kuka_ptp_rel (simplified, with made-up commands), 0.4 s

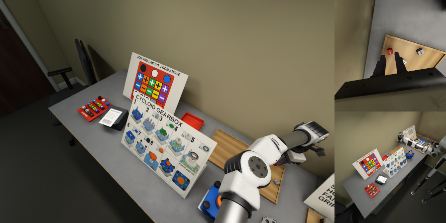R joints -14 92 105 44 77 82 29, 923 -96 53, -1 -1 -100, -85 -52 2, 25. Torso joints 684. Base. Camera 335 123 727, 53 42 -74, 64 -77 2

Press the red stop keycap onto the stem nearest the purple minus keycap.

PTP_REL {A1 0.13, A2 -0.25, A3 0.07, A4 -0.29, A5 0.08, A6 -0.17, A7 0.14}
